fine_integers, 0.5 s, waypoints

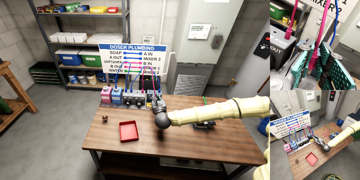R 758 -266 141, 98 -14 -15, -12 -98 15, 14. Camera 134 -16 731, 76 -13 -63, -17 -98 0
75767,-26557,14141,22497,43,19117,1446

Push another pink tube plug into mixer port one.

83735,-24705,16624,20969,-2519,20649,0
